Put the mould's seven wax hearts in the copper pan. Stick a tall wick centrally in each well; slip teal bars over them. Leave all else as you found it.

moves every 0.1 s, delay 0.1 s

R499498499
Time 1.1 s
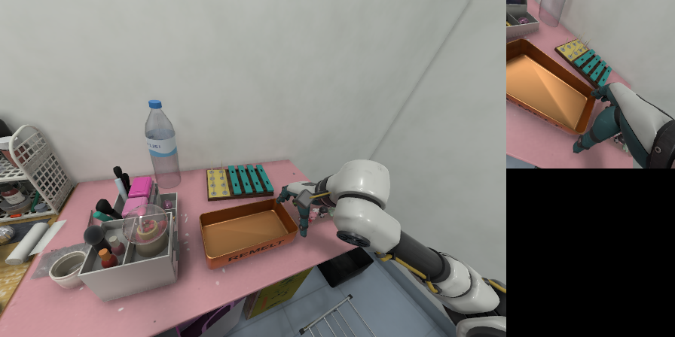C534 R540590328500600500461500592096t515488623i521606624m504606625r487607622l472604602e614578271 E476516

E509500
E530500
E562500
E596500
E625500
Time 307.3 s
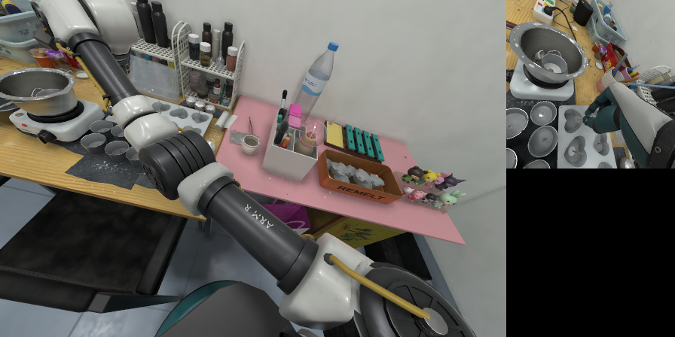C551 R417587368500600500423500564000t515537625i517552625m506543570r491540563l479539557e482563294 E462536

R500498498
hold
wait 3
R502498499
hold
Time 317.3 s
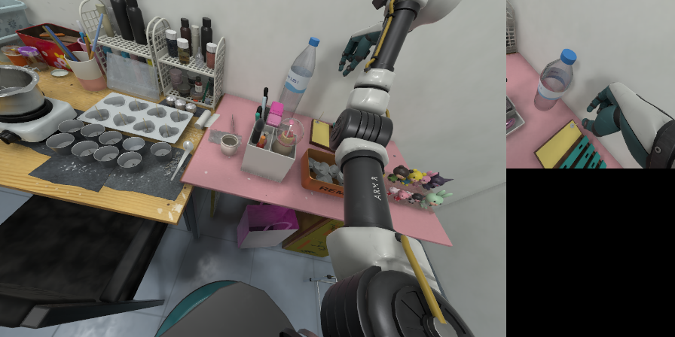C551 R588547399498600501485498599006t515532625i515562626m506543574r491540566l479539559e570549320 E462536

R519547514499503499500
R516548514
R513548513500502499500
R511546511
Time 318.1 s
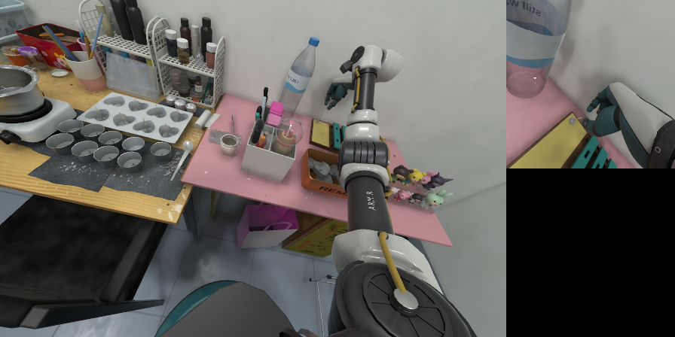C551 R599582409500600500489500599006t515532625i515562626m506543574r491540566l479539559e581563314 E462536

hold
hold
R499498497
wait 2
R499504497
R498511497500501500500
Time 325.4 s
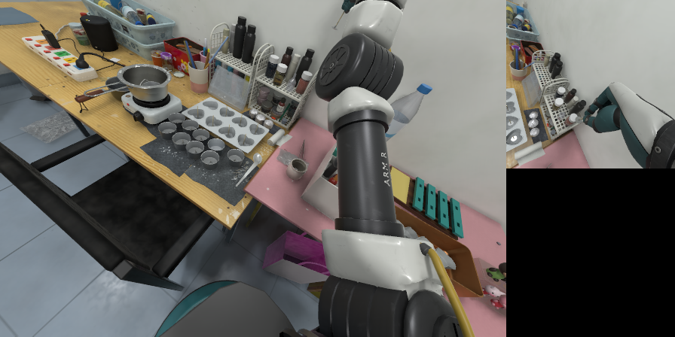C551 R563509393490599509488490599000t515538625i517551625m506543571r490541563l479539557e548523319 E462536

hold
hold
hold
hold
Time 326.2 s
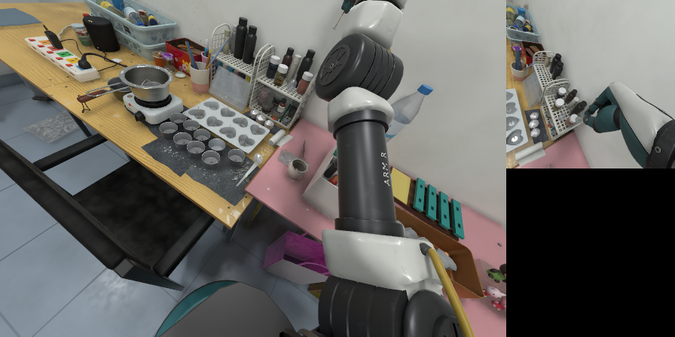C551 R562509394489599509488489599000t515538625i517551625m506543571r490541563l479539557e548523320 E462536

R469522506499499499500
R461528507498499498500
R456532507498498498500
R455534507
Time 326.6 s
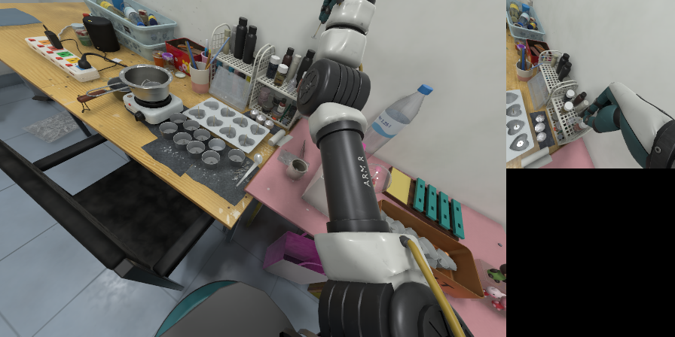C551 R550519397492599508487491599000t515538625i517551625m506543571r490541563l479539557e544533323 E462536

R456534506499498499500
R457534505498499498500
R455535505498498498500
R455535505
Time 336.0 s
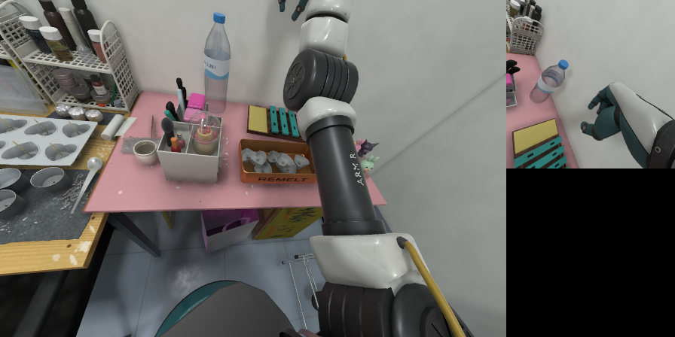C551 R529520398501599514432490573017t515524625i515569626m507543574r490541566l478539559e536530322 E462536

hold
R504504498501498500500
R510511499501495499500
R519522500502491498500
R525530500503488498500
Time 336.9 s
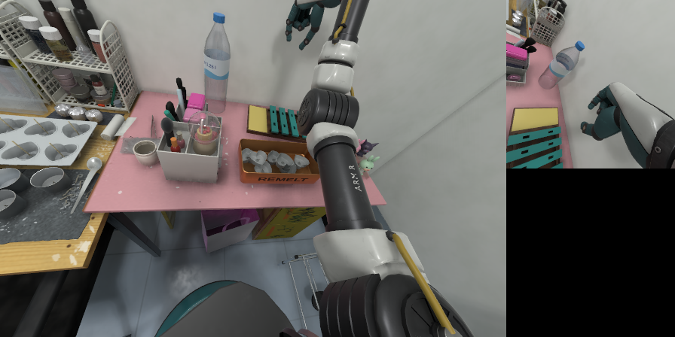C551 R542537399501598519417490555017t515524625i515569626m507543574r490541566l478539559e551546324 E462536

R534543495502483497500
R534542494502483497500
R534543493502483496500
R533543493502484496500
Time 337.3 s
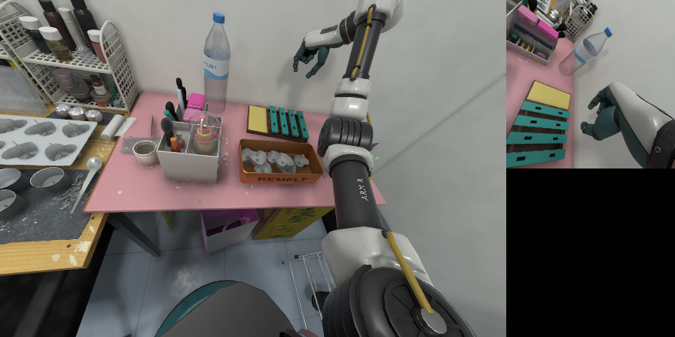C551 R556555398501598522406493533017t515524625i515569626m507543574r490541566l478539559e568557320 E462536

R532544494502485497500
R531544494502487497500
R527545494501489497500
R523546494501490498500
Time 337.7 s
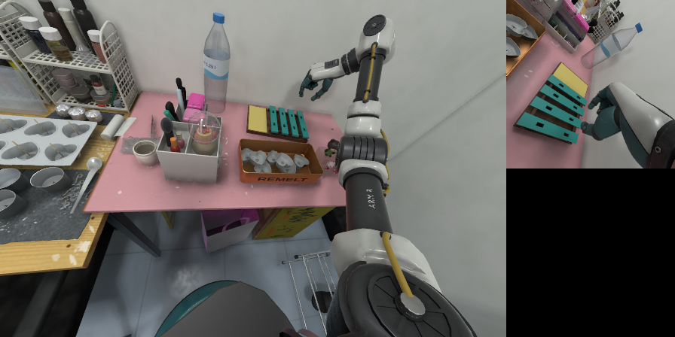C551 R571575396501597525401498510017t515524625i515569626m507543574r490541566l478539559e582563314 E462536

R515539495501493499500
R507529496
R502515497500499499500
hold
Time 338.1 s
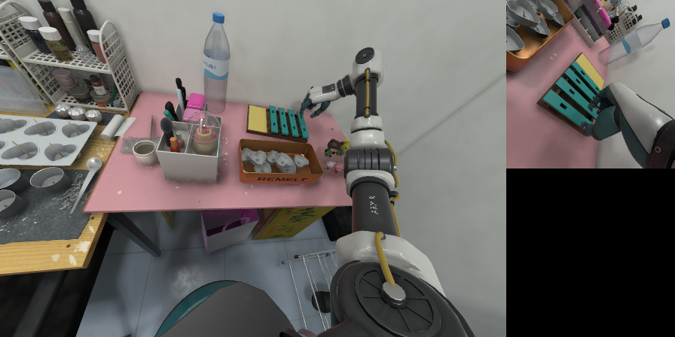C551 R576590395500597526400500502017t515524625i515569626m507543574r490541566l478539559e586566311 E462536

hold
hold
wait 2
R499498497
R499498496
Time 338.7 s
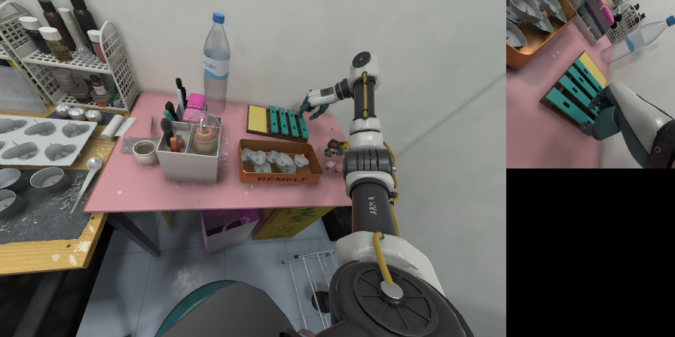C551 R576591395501597526400500502017t515524625i515569626m507543574r490541566l478539559e586566311 E462536

hold
R499498497
hold
hold
R500507498
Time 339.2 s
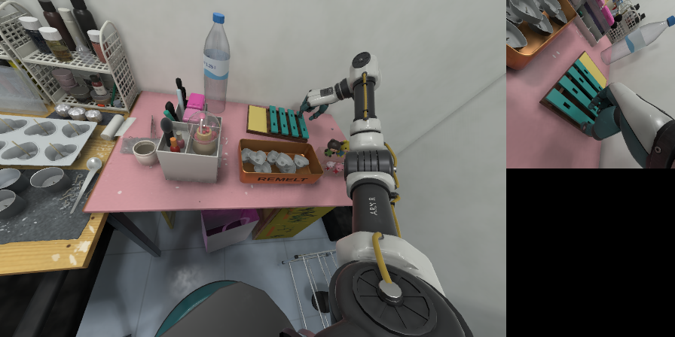C551 R576591395501597526400500502017t515524625i515569626m507543574r490541566l478539559e586566311 E462536

R500515499501501501500
R500518498
R500513498
R500506497
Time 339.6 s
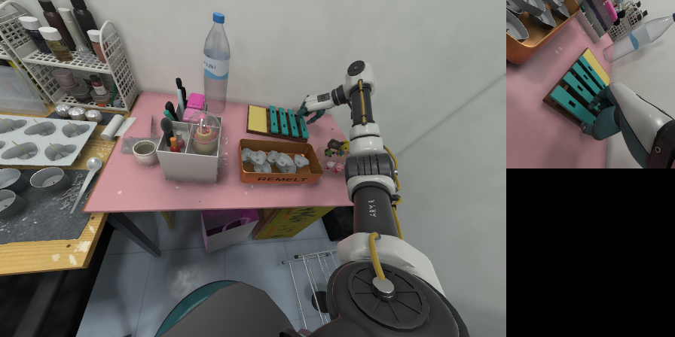C551 R576597395500597526400499503017t515524625i515569626m507543574r490541566l478539559e588568309 E462536

hold
hold
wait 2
Rt500505500i500494500
hold
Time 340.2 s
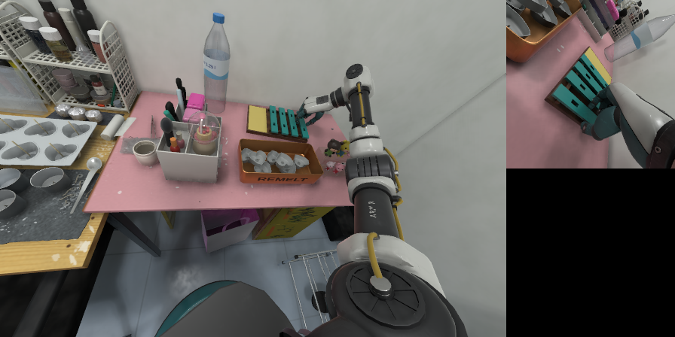C551 R576599395500596526400499503017t515524625i515569626m507543574r490541566l478539559e589569309 E462536

Rt500505500i500494500
Rt500502499i500497499
Rt501507498i501493498m500500498r500500498l501500498
Rm500500497r500500497
Rt500508498i501492498m500500497l501500497
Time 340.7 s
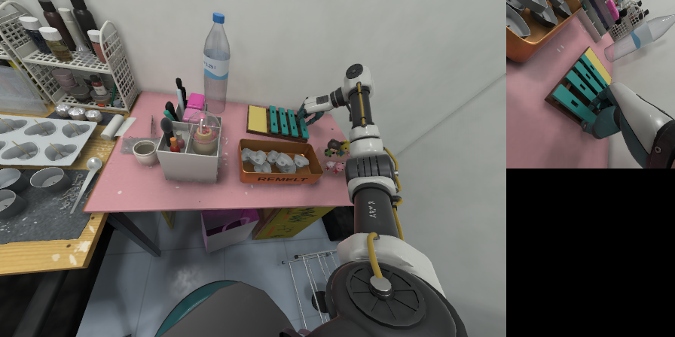C551 R576599395500596526400499503012t515527624i515565626m507543574r490541565l479539559e589569309 E462536

Rm500500497r500500497
Rm500500497r500500497l500500498
Rm500500497l500500498
Rm500500497r500500497l500500498
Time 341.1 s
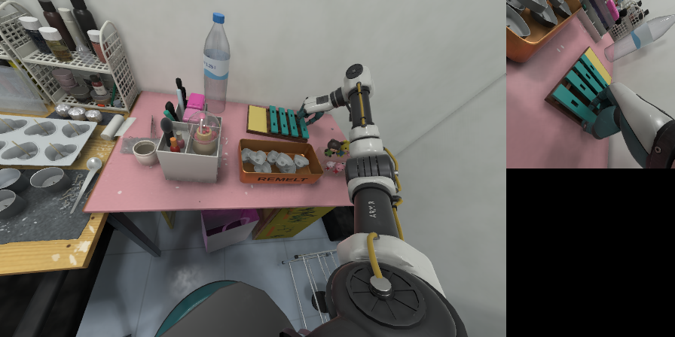C551 R576599395500596526400499503011t515528624i515565625m507544569r490541561l479539555e589569309 E462536

hold
R499492498t501507498m500500497r500501498l500501498
R499485498
R498476498
R497469498m500501499r500501499l500501499
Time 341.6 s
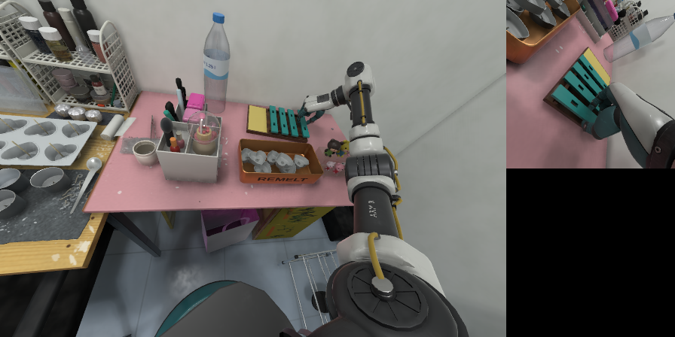C551 R576596395500596526400499503011t515528624i515565625m507544565r490541558l478540553e588568309 E462536

R493459499500502500500
R487452501500503500500
R479448503500506501500
R472450504500507502500
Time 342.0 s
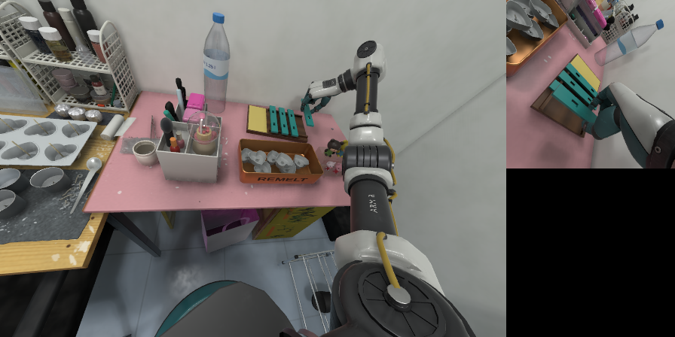C551 R573582396500596526400499505012t515528624i515565625m507544564r490542558l478541552e582564314 E462536

R466454505500509502500
R461457506501510503500
R458461505501511503500
R456463504501512503500
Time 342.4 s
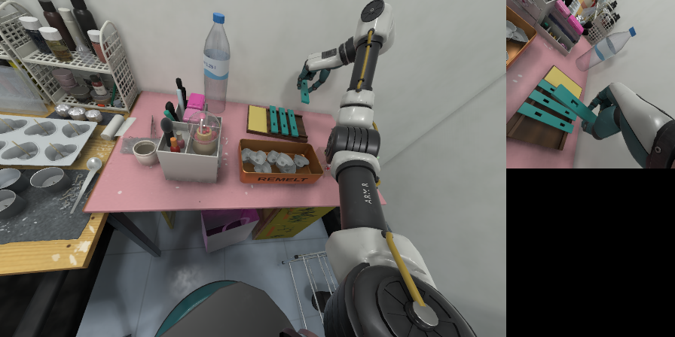C551 R561564399501597526401496517012t515528624i515565625m507544564r490542558l478541552e571558320 E462536

R455464502501511503500
R454464501501511503500
R454463499500511503500
R455462497500510502500
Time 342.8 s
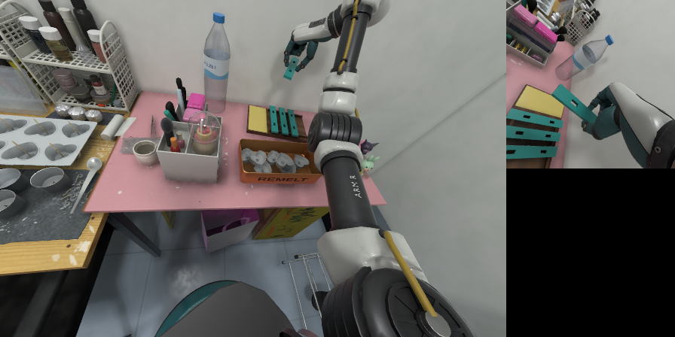C551 R543550401501596527406492532012t515528624i515565625m507544564r490542558l478541552e557554323 E462536

R458462494501509502500
R459460492501509502500
R461459491501508502500
R463458490500507502500
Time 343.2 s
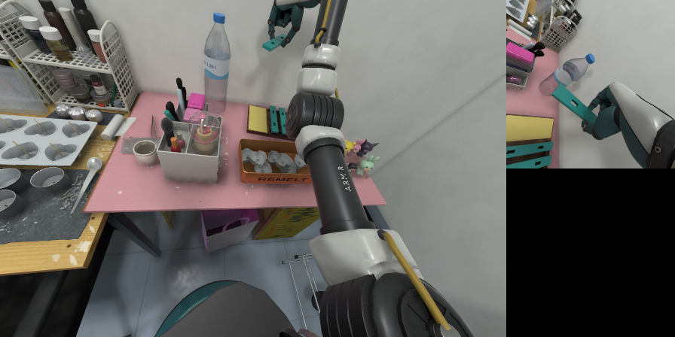C551 R526535400501596527411489544012t515528624i515565625m507544564r490542558l478541552e541546324 E462536

R471465490500506501500
R479472491500504501500
R489484494501502500500
hold
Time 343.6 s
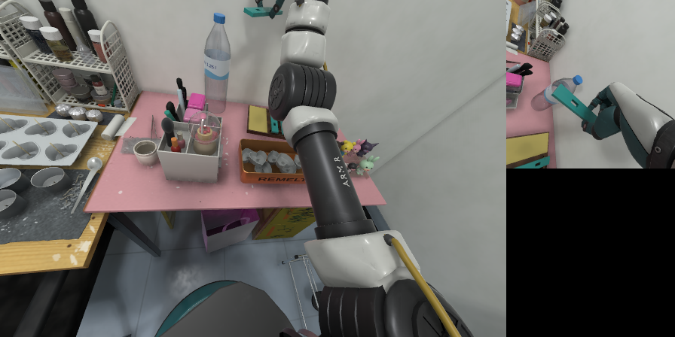C551 R513521397501596527415487552012t515528624i515565625m507545564r490542558l478541552e530535322 E462536

hold
hold
hold
hold
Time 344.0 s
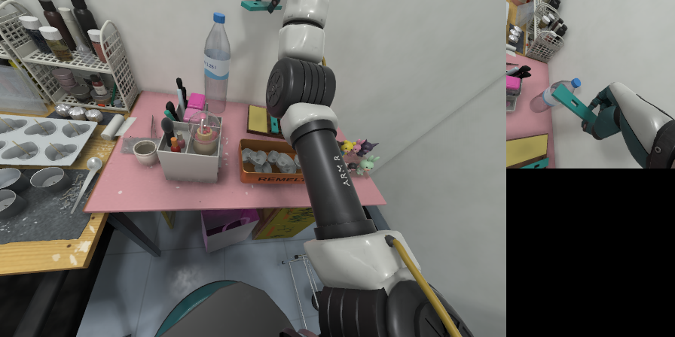C551 R513520397502596527416487552012t515528624i515565625m507545564r490542558l478541552e529534321 E462536

B500500501
B501501507
B503503520
B505505535
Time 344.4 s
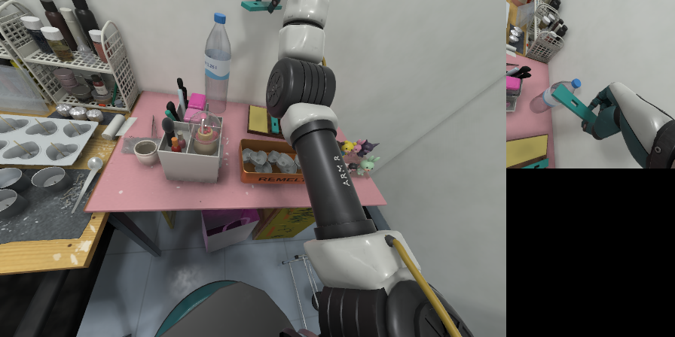C551 R513520397502596527416487552012t515528624i515565625m507545564r490542558l478541552e528534322 E462536

R497499498500500500500 B507508549
B508509559
B510511568
B510512575
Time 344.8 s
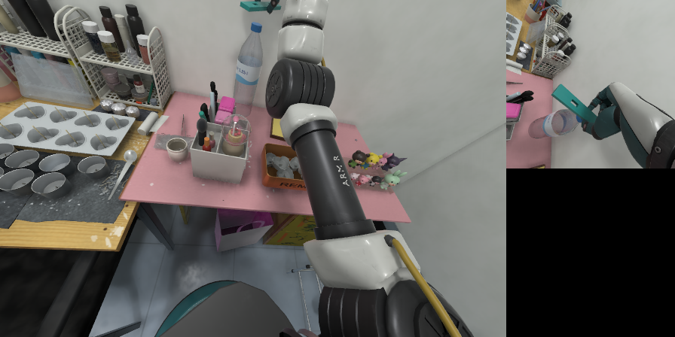C551 R512520397501596527416486552012t515528624i515565625m507545564r490542558l478541552e528535321 E462536

B510512576
B510512576
R501497497 B510511571
B509510564
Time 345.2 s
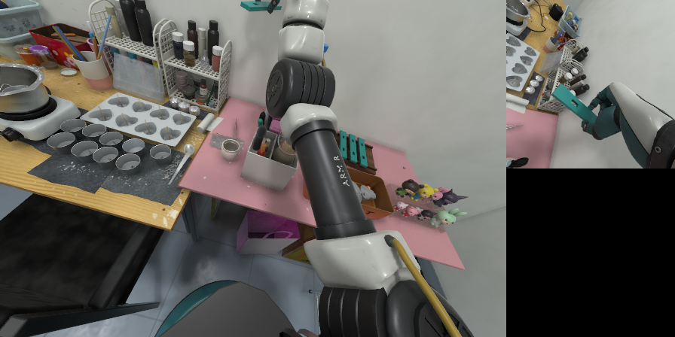C551 R512520396502596527416487552012t515528624i515565625m507545564r490542558l478541552e529535321 E462536

B507508554
B506506543
B504504528
B502502514
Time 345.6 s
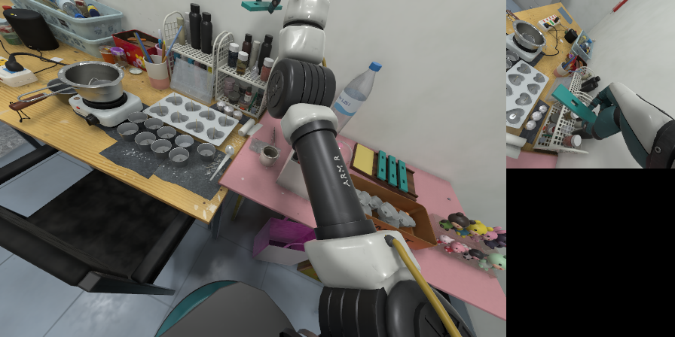C551 R513520396502596527416487552012t515528624i515565625m507545564r490542558l478541552e529535321 E462536

hold
hold
hold
hold
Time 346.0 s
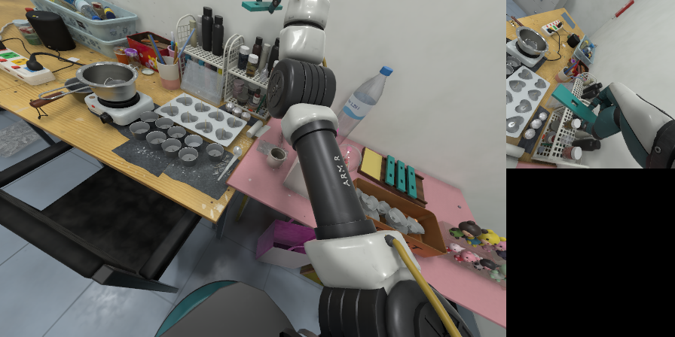C551 R513520396501596527416486552012t515528624i515565625m507545564r490542558l478541552e529535322 E462536

R491506498
R483514497500499499500
R471525497499498498500
R462532497499497497500
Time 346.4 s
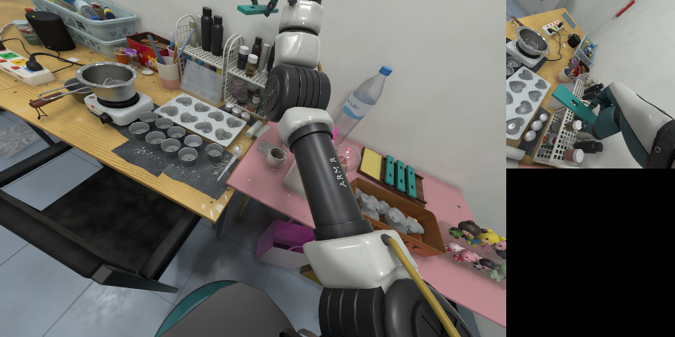C551 R510523396502596527415487552012t515528624i515565625m507545564r490542558l478541552e527538322 E462536

R458538496499497497500
R457539496500497497500
R458540496500497498500
R458540497499498498500
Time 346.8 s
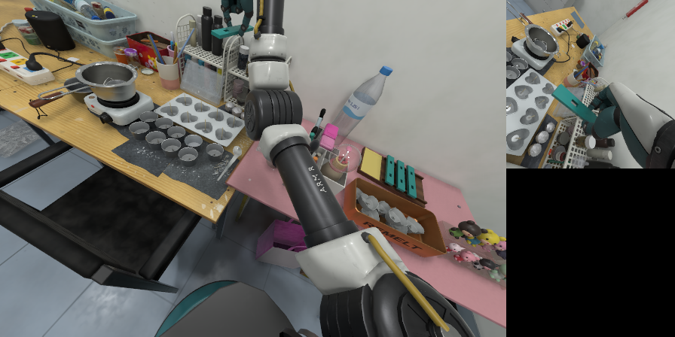C551 R494538396505596526413491549012t515528624i515565625m507545564r490542558l478541552e519550320 E462536

R458541497499498498500
R457541497499498497500
R458540497500497498500
R459540497500497498500
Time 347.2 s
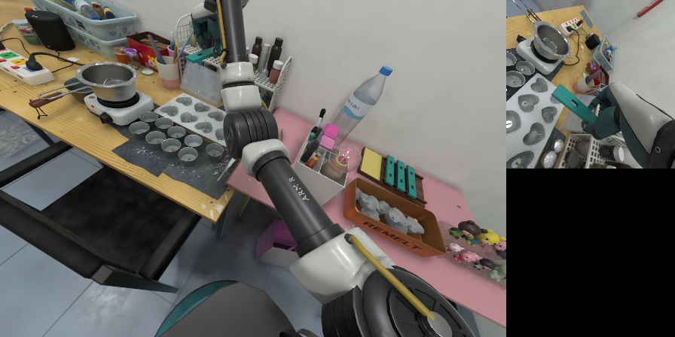C551 R477555395507597525411495546012t515528624i515565625m507545564r490542558l478541552e510560316 E462536

R460541497500498498500
R460543497499498498500
R464544498500498498500
R470544498500498498500
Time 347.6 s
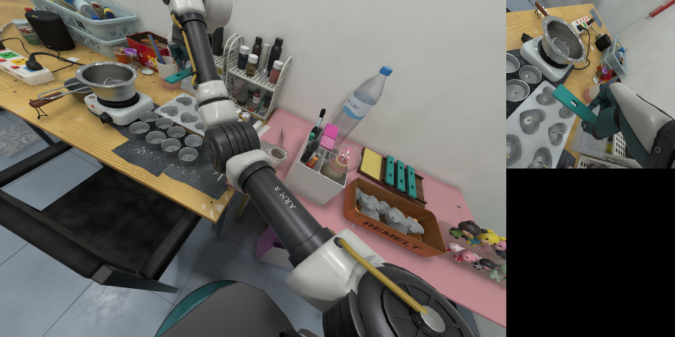C551 R460573395509597524410498543012t515528624i515565625m507545564r490542558l478541552e503565311 E462536

R479540498
R488530498
R496516498
hold
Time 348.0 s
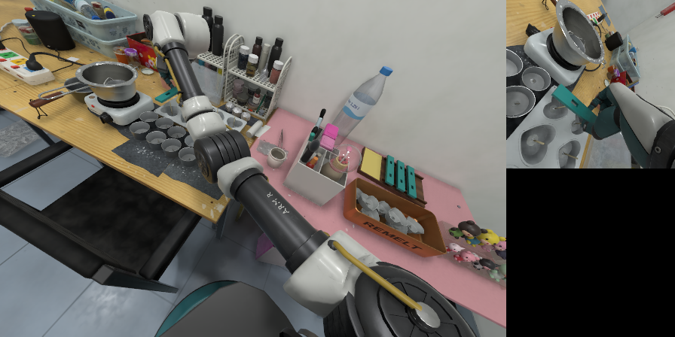C551 R451589395511596524409500541012t515528624i515565625m507545564r490542558l478541552e499570307 E462536

R501498498
hold
hold
R502501499500499501500
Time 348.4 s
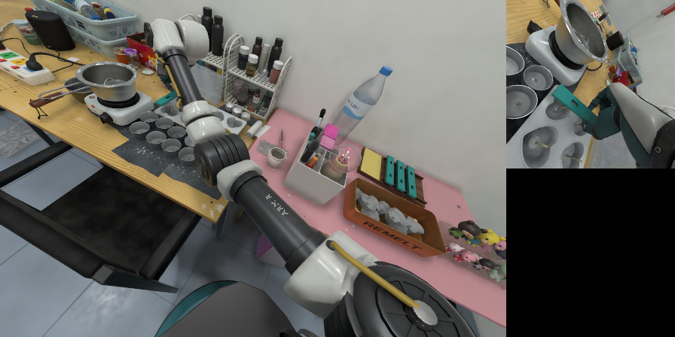C551 R451591394510596524409499541012t515528624i515565625m507545564r490542558l478541552e499571307 E462536

R503504498500499503500
R503504498
hold
hold
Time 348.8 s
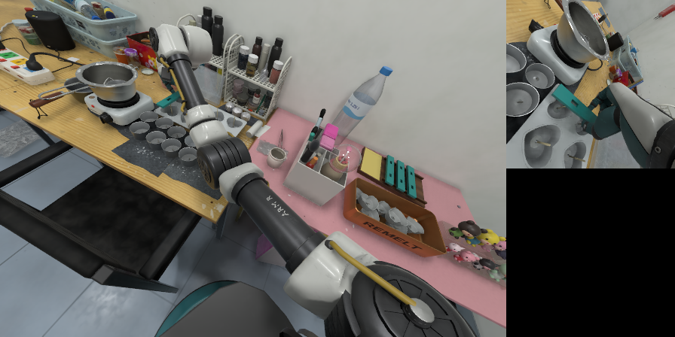C551 R452593394508597524409497541012t515528624i515565625m507545564r490542558l478541552e501574307 E462536

hold
hold
R500498499
hold
R501497499
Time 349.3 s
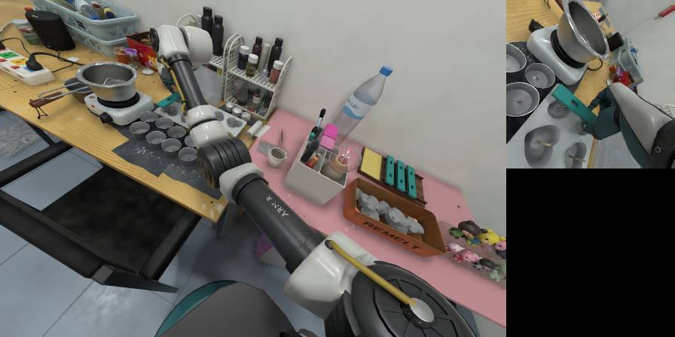C551 R452593395508597524409497541012t515528624i515565625m507545564r490542558l478541552e501574307 E462536

hold
hold
R500498499
R500499499
R500503498500499500500
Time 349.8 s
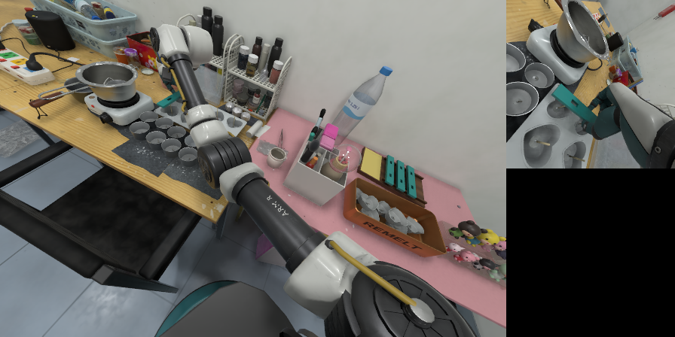C551 R452593395508597524409497541012t515528624i515565625m507545564r490542558l478541552e501573307 E462536

R500508497
R500513497
R500514498
R500513498
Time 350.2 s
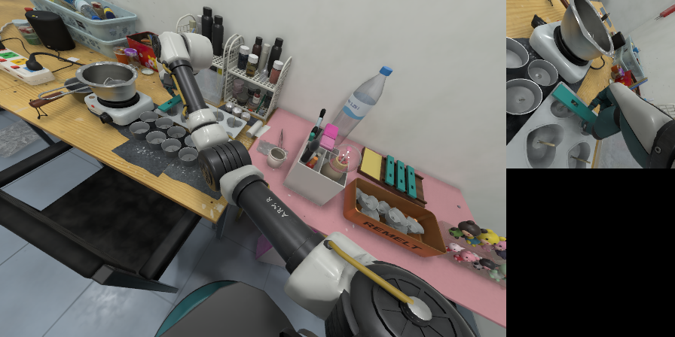C551 R452597395508597524408497540012t515528624i515565625m507545564r490542558l478541552e501575307 E462536

R500510498
hold
R500500498
hold
